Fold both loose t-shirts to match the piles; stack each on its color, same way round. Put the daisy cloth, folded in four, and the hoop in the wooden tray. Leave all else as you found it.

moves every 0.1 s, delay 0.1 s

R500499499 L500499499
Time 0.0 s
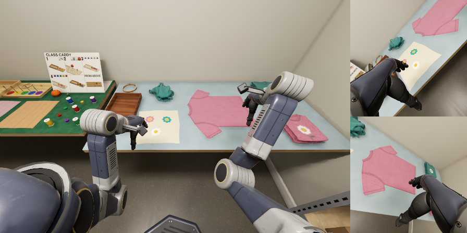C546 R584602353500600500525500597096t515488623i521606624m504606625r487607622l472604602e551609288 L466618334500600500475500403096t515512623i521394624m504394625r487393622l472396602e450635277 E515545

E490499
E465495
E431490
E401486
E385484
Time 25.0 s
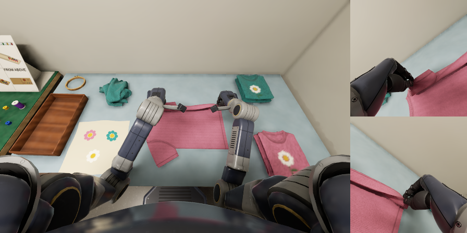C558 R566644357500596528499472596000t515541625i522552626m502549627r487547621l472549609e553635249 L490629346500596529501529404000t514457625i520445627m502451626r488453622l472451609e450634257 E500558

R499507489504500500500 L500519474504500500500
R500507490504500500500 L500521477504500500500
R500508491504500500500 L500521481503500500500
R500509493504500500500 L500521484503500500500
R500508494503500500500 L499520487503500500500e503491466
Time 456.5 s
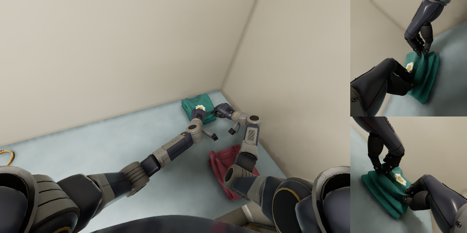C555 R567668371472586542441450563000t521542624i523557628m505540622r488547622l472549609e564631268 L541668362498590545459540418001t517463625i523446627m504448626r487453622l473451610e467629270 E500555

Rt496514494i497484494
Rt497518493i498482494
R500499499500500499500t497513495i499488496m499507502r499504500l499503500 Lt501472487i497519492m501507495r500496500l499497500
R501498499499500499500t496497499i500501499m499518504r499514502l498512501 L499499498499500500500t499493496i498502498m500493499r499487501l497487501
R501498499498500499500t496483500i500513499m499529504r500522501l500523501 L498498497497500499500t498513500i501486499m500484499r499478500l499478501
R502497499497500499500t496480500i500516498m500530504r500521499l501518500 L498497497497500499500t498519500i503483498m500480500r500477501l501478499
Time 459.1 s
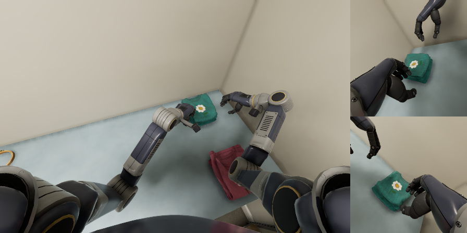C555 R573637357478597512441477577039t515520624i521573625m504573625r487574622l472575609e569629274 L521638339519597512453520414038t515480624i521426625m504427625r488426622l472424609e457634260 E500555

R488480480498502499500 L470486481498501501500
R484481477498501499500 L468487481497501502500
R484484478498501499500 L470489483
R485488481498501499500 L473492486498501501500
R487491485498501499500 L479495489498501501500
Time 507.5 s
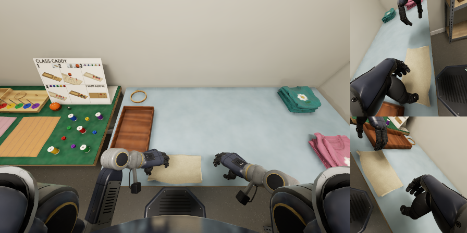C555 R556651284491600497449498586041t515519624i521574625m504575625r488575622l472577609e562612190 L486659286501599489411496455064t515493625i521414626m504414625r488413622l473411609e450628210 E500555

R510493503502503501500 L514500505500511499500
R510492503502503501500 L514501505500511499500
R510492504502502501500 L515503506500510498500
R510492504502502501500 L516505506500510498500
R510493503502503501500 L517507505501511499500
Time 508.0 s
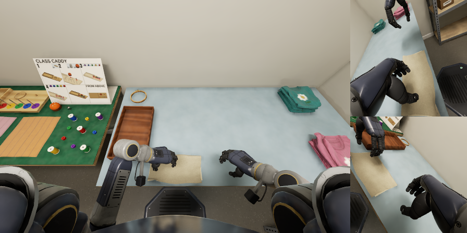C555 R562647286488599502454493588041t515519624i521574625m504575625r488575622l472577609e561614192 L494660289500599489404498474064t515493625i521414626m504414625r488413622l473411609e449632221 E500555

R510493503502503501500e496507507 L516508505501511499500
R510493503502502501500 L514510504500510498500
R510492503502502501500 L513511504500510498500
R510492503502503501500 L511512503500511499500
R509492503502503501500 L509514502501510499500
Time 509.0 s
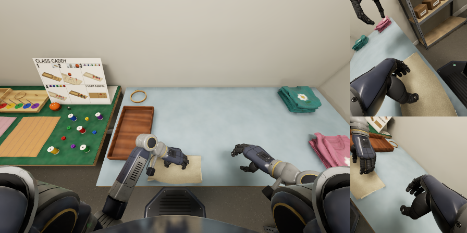C555 R572640290485598510463485592041t515519624i521574625m504575625r488575622l472577609e559620199 L506674292501599489400501504064t515493625i521414626m504414625r488413622l473411609e450635233 E500555

R505496501501501500500 L499515499
R503497501501501500500 L499512499
R503498501501501500500 L500508499
L500504500
hold
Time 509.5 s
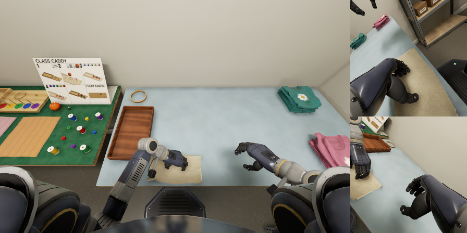C555 R575638291484598512465483592041t515519624i521574625m504575625r488575622l472577609e559622201 L506682292501599489400501504064t515493625i521414626m504414625r488413622l473411609e449635232 E500555

hold
Lt500496500i500504500m500505501r500505500l500503500
Ll500503500
Lm500505500r500505500l499501499
Lt500496500i500504500m499505500r500505500
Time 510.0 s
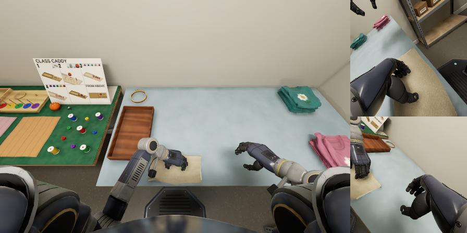C555 R575638291484598512465483592041t515519624i521574625m504575625r488575622l472577609e559622201 L506682292501599490400502504059t516491625i521417626m505417625r488418622l474417611e449635233 E500555

Li500504500m499505500r500505500l499497498
Lt499496500i500505500m500505500r500505500l499495498
Lt499495500i500505500m500505500r500505500l499492498
Li500506500m500505500r500505500
Lt500495500i500506500m500505501r500505500
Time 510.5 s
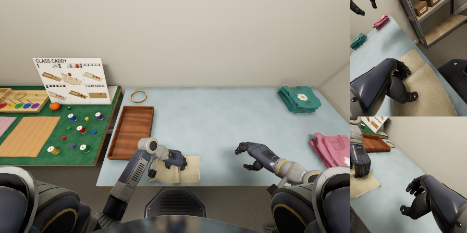C555 R575638291484598512465483592041t515519624i521574625m504575625r488575622l472577609e559622201 L506682292501599490400501504049t515488625i521424626m504424625r488425622l473413610e449635233 E500555

Lt500495500i500506500m500504501r500505500
Lt500495500i500506500m500505500r500505500
Lt500495500i500507500m500505500r500505500
Lt500495500i500507500m500505500r500505500
Li500507499m500505500r500505500
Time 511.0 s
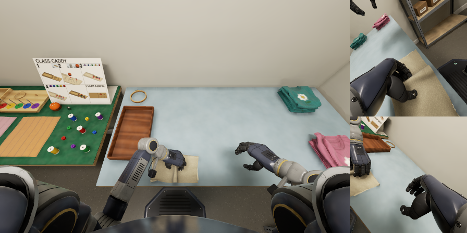C555 R575638291484598512465483592041t515519624i521574625m504575625r488575622l472577609e559622201 L506682292501599490400501504035t515483625i521435626m504432625r488434622l472410609e449635233 E500555

Lt500494499i500507499m500504500r500505500
Lt500494500i500506500m500504501r500505500
Lt500494500m500504500r500505500
Lt500495500i500505500m500504500r500505500
Lt500494500i500506500m500504500r500505500
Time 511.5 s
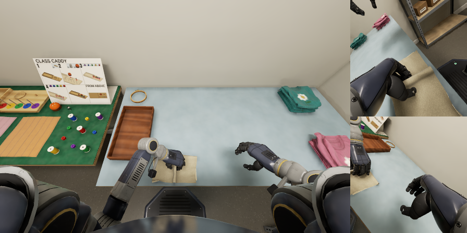C555 R575638291484598512465483592041t515519624i521574625m504575625r488575622l472577609e559622201 L506682292501599490400501504020t515476625i521444626m504439625r488442622l472410609e449635233 E500555

Li500506500m500504501r500505500
Lt499495500i500506499m500504501r500506500
Lt499494500i500505499m500504501r500506500
Lt500494500m500504500r500506500
Lt500494499m500505500
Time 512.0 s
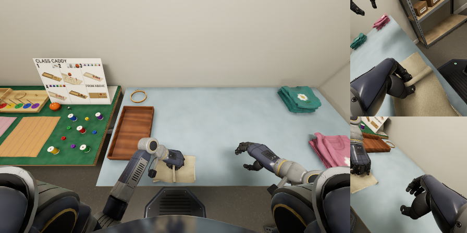C555 R575638291484598512465483592041t515519624i521574625m504575625r488575622l472577609e559622201 L506682292501599490400501504006t515470625i521452625m504447625r488450622l472410609e449635233 E500555

Lt500495499m500505500
Lt500498499m500505500
Lt500492498i499504499m500500499
Lt502479493i499510496m500502498l500501500
Lt503469487i498516492m500505496
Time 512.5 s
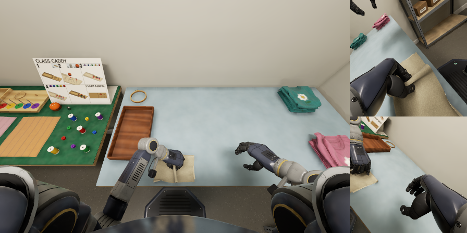C555 R575638291484598512465483592041t515519624i521574625m504575625r488575622l472577609e559622201 L506682292501599490400501504002t515468624i521451625m504451624r488453622l472410609e449635233 E500555

Lt504467485i498517491m501507496l500502500
Li497517492l500502501
Ll500503501
Ll500502500
Lt503468485i497518491m499508496l500499500
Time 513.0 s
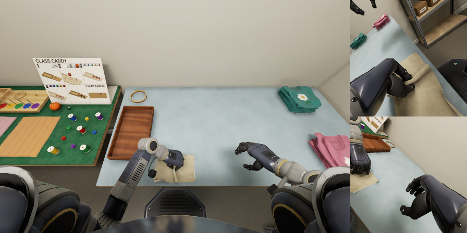C555 R575638291484598512465483592041t515519624i521574625m504575625r488575622l472577609e559622201 L506682292501599490400501504000t516466624i522451625m505451624r488453622l472414610e449635233 E500555

Ll500499500
L499500499
L499497499m502508497l501500500
L499492499i497519491
L500488499
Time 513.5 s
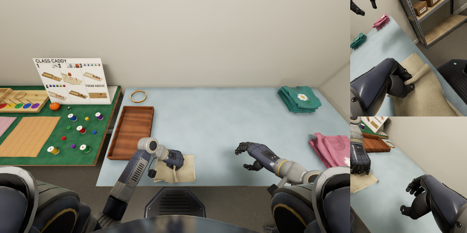C555 R575638291484598512465483592041t515519624i521574625m504575625r488575622l472577609e559622201 L506681292501599489400501504000t516465624i522451625m504451625r488453622l472412610e449635232 E500555

L500486499l500499500
L500484499t503467485
L500482500
L500480500
L499478499
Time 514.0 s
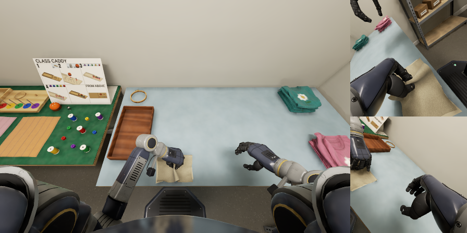C555 R575638291484598512465483592041t515519624i521574625m504575625r488575622l472577609e559622201 L506673292501599490400501504000t516465624i522451625m505451625r488453622l473412610e450635233 E500555

L499475499500498500500
L498472499500496500500m500509495
L496468499500495500500
L493466498500494501500m499509495
L491468498499493501500t503467485
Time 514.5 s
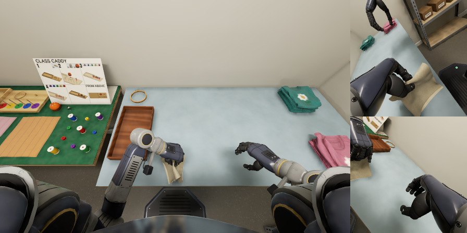C555 R575638291484598512465483592041t515519624i521574625m504575625r488575622l472577609e559622201 L504657292501599490400501498000t516465624i522451625m507451625r488453622l473412610e450635235 E500555

L490473498499493501500
L489479498500492500500
L488485498500490500500
L486489497499488501500
L487492497499490501500
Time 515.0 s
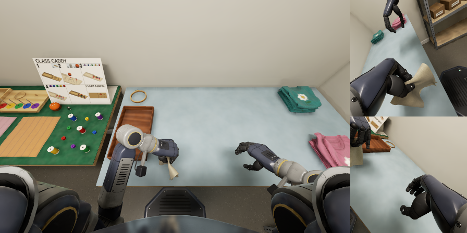C555 R575638291484598512465483592041t515519624i521574625m504575625r488575622l472577609e559622201 L499645291502599490402500481000t516465624i522451625m504451625r488453622l473412610e450635235 E500555

L493496499500495500500
hold
hold
L500500499500500501500
hold
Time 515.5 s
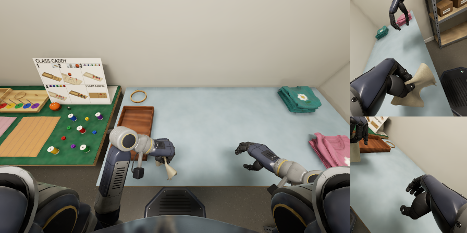C555 R575638291484598512465483592041t515519624i521574625m504575625r488575622l472577609e559622201 L496644291502599489403500474000t516465624i522451625m504451625r488453622l473412610e450635232 E500555

hold
hold
hold
hold
hold
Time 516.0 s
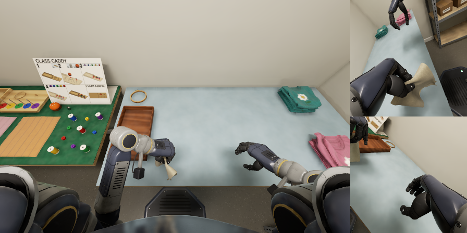C555 R575638291484598512465483592041t515519624i521574625m504575625r488575622l472577609e559622201 L496644290502599489403499474000t516465624i522451625m504451625r488453622l473412610e450635232 E500555

hold
hold
hold
hold
hold
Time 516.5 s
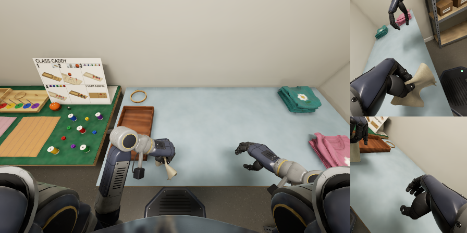C555 R575638291484598512465483592041t515519624i521574625m504575625r488575622l472577609e559622201 L496644291502599489403499474000t516465624i522451625m504451625r488453622l473412610e450635232 E500555

hold
hold
hold
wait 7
L497499499500499500500
L494498499500497500500
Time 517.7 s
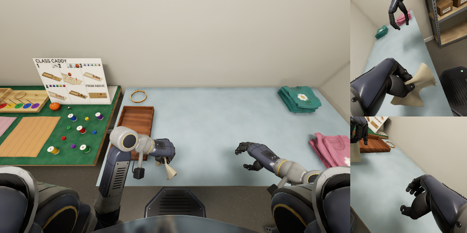C555 R575638291484598512465483592041t515519624i521574625m504575625r488575622l472577609e559622201 L496644290502599489403499474000t516465624i522451625m504451625r488453622l473412610e450635232 E500555

L492497499500496500500
L491497499500496500500
L490497498500496500500
L489497498500495501500
L488496498500494501500
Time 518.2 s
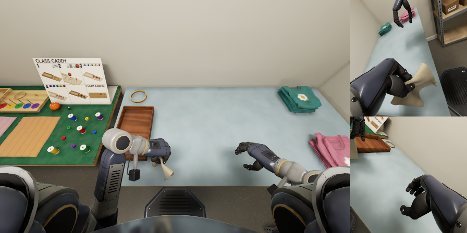C555 R575638291484598512465483592041t515519624i521574625m504575625r488575622l472577609e559622201 L492642290502599489406499467000t515465624i522451625m504451625r488453622l473412610e451634229 E500555

L487496498500493501500
L485496498499493500500
L484496498499492500500
L483496498500492501500
L483496498500491501500
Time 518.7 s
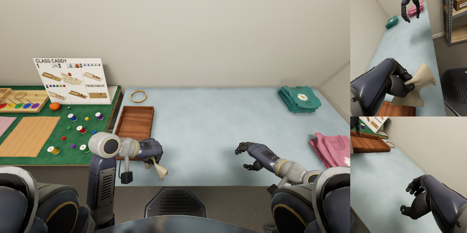C555 R575638291484598512465483592041t515519624i521574625m504575625r488575622l472577609e559622201 L484640289503599489411498454000t515465624i522451625m504451625r488453622l473412610e452633225 E500555

L482496498500490501500
L481496498499490501500
L481497498499490501500
L481498498499489502500
L481499499499488502500
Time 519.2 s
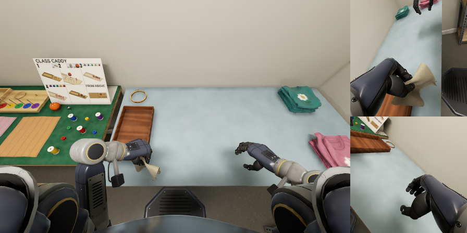C555 R575638291484598512465483592041t515519624i521574625m504575625r488575622l472577609e559622201 L474638288504599489421496439000t515465624i522451625m504451625r488453622l473412610e454632221 E500555

L481499500500488501500
L482500499500489501500
L482500499499489501500
L482500500499489500500
L483500500499489500500
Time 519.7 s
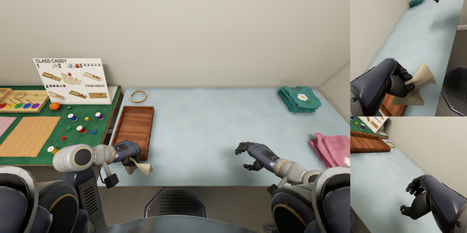C555 R575638291484598512465483592041t515519624i521574625m504575625r488575622l472577609e559622201 L464638288504599488437494423000t515465624i522451625m504451625r488453622l473412610e457630217 E500555

L483501500499489501500
L483501500499488501500
L484501500499488501500
L484501500500489501500
L485502500500489501500
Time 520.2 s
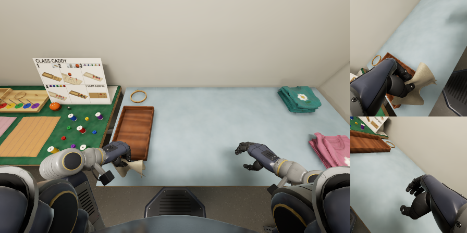C555 R575638291484598512465483592041t515519624i521574625m504575625r488575622l472577609e559622201 L455639288506599488455492411000t515465624i522451625m504451625r488453622l473412610e460630216 E500555

L486502500499489500500
L486502500499489500500
L486502501499488501500
L487503501499488501500t504467485
L489503502499489501500
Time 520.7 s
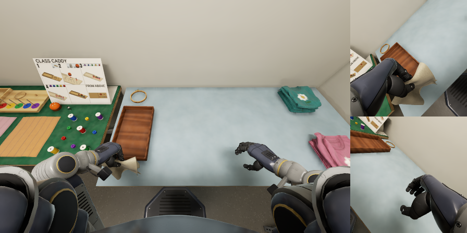C555 R575638291484598512465483592041t515519624i521574625m504575625r488575622l472577609e559622201 L447640289508599488475490404000t515465624i522451625m504451625r488453622l473412610e463629215 E500555

L489507507498490501500
L490512513497492501500
L491516522496492501500
L493517529495493500500
L496514531494495500500
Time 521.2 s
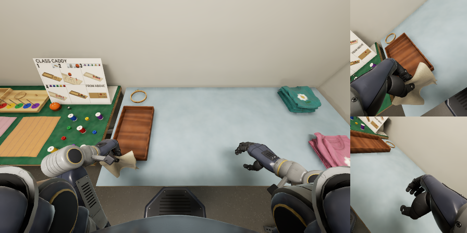C555 R575638291484598512465483592041t515519624i521574625m504575625r488575622l472577609e559622201 L442646296509598484492484402000t515465624i522451625m504451625r488453622l473412610e461631219 E500555

L499509531494498501500
L500507531495499501500
L500506531495499501500
L500507531494499501500m501510495
L500508531494500500500
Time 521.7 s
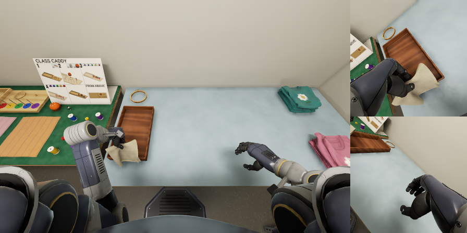C555 R575638291484598512465483592041t515519624i521574625m504575625r488575622l472577609e559622201 L441651313509596473496473404000t515465624i522451625m504451625r488453622l473412610e455636239 E500555

L500510530494500500500
L500511530495500500500
L500512527495500501500
L500513524495500501500t504467485
L501515521496500500500
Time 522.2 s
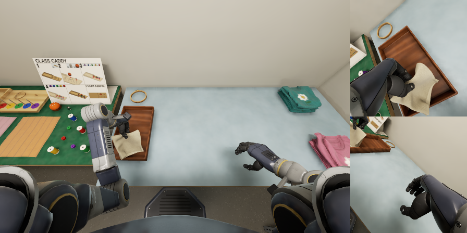C555 R575638291484598512465483592041t515519624i521574625m504575625r488575622l472577609e560622201 L441657329509592461496462408000t515465624i522451625m503451626r488453622l473412610e452635257 E500555

L501516519497500500500
L500517516497500501500
L500517514497500501500
L500515512497500500500
L500514511498500500500
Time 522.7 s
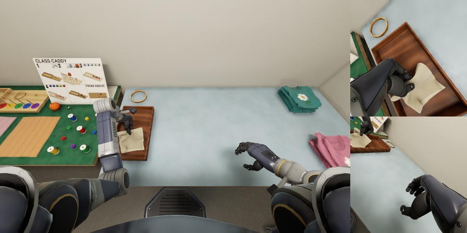C555 R575638291484598512465483592041t515519624i521574625m504575625r488575622l472577609e559622201 L442666338508589455496455411000t515465624i522451625m503451626r488453622l473412610e451632266 E500555

L500513509498500500500
L500512508
L500511506499499500500
L500510505499500500500
L501508504499500500500
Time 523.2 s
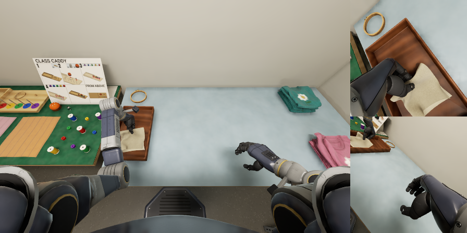C555 R575638291484598512465483592041t515519624i521574625m504575625r488575622l472577609e559622201 L442673343509587451497451413000t515465624i522451625m503451626r488453622l473412610e450631271 E500555

L500506503499500500500
L500503502
L500501500
hold
hold
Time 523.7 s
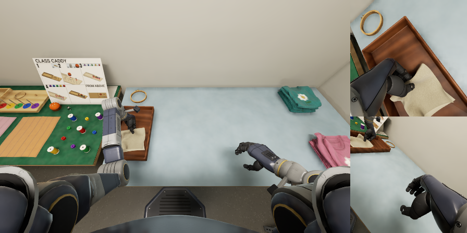C555 R575638291484598512465483592041t515519624i521574625m504575625r488575622l472577609e559622201 L442676344509586450496450413000t515465624i522451625m503451626r488453622l473412610e450630273 E500555

hold
hold
hold
L499499499
hold
hold
L500499499
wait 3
L500501498501500500500
L500502497502500500500
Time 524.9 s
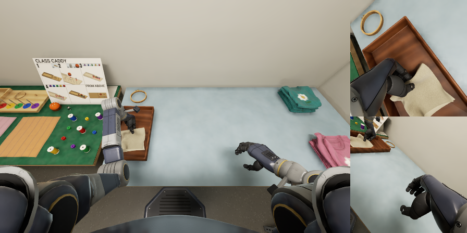C555 R575638291484598512465483592041t515519624i521574625m504575625r488575622l472577609e559622201 L442676344509586450496450413000t515465624i522451625m503451626r488453622l473412610e450630273 E500555

L500503496502500500500
L500503496502500500500
hold
hold
hold
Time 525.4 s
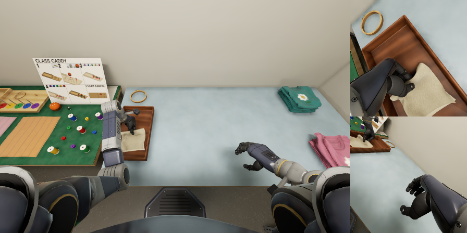C555 R575638291484598512465483592041t515519624i521574625m504575625r488575622l472577609e559622201 L442677343509588453496453412000t515465624i522451625m503451626r488453622l473412610e451631270 E500555

L500499500502500500500t503470487i497516493m502507496r499498500l500501500
L500498500504500500500t501486494i499502498m501497498r499491501l499504501
L500498500506500500500t500504499i499487501m500485499r499485501l501513500
L500498501507500500500t499511500i499482500m500480501r499482501l502513499
L500498502507500499500t500515501i499480498m500486500r500489500l502512498
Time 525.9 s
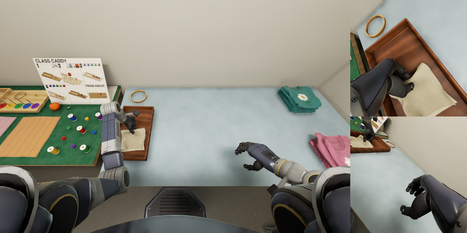C555 R575638291484598512465483592041t515519624i521574625m504575625r488575622l472577609e559622201 L442677344509591459496459409006t515464623i521445626m504441625r487442623l473423611e451632268 E500555

L500498501507500499500t500509501i500489499m500494500l499502499
L499498501506500500500r501495499l499499499
L499498501505500500500t500499500i500500501
L500495503504500500500t500499500
L500492506504500500500
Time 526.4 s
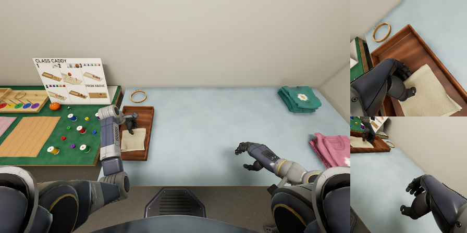C555 R575638291484598512465483592041t515519624i521574625m504575625r488575622l472577609e560622201 L442676345509595469496469405030t515476624i521430625m504431625r488431622l472428609e451633263 E500555

L500488510505500499500
L500485513506500499500
L499483518507499500500
L499482522507499500500
L498480524506500500500
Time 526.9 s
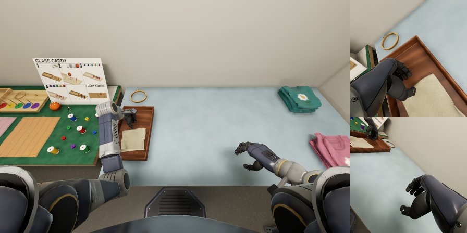C555 R575638291484598512465483592041t515519624i521574625m504575625r488575622l472577609e560622201 L441669354510597479497479402030t515476624i521430626m504431625r488430622l472428609e451633266 E500555

L497479526506500500500
L496480528506499500500
L496482528506499500500
L495485528506499500500
L495488529506499499500
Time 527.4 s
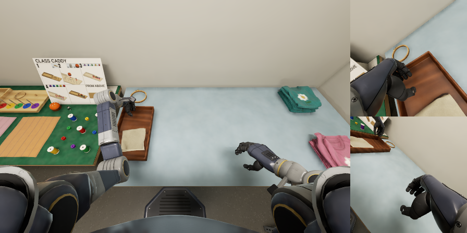C555 R575638291484598512465483592041t515519624i521574625m504575625r488575622l472577609e559622201 L440659369510599490497490401030t515476624i521430626m504431625r488430622l472428609e450628276 E500555

L496493529506499499500
L496497530505499500500
L496500530505499501500
L497501530504499501500
L497504529504499500500
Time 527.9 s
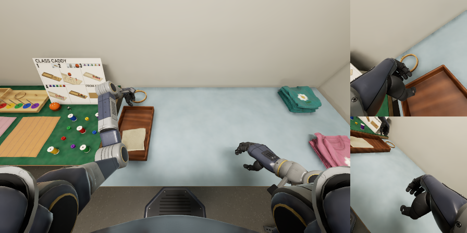C555 R575638291484598512465483592041t515519624i521574625m504575625r488575622l472577609e559622201 L437657386511599499499499400030t515476624i521430626m504431625r488430622l472428609e448622287 E500555

L497505529504499500500
L497507525503499500500
L498506521503499500500
L499506516503499500500
L499504511
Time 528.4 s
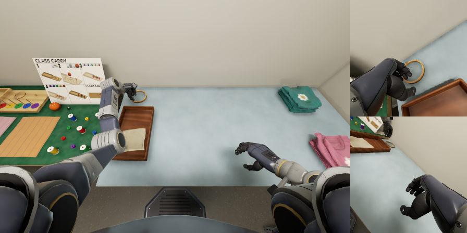C555 R575638290484598512465483592041t515519624i521574625m504575625r488575622l472577609e559622200 L436660401511599504501504400030t515476624i521430626m504431625r488430622l472428609e446614296 E500555

L499502505
hold
hold
hold
L500500499
R500505499e500506501 L500505499e499505500
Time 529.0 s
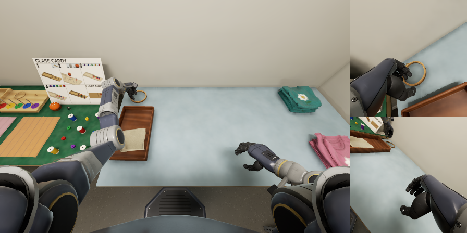C555 R575638290484598512465483592041t515519624i521574625m504575625r488575622l472577609e559622200 L435661403511599505501505400030t515476624i521430626m504431625r488430622l472428609e445611299 E500555

R500513499e500514501 L500512499e499514500
R500519499e500520501 L500519499e500520500
R500520499e500522501 L500520499e500521500
R500517499e500519501 L500516499e500518500
R500509499e501511501 L500508499e500510500
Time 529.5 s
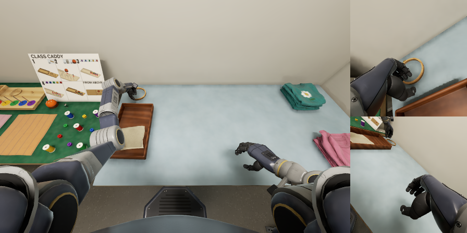C555 R575638290484598512465483592041t515519624i521574625m504575625r488575622l472577609e559621200 L436662403511599505501505400030t515476624i521430626m504431625r488430622l472428609e445610299 E500555

hold
hold
hold
hold
L501501504
L501502508
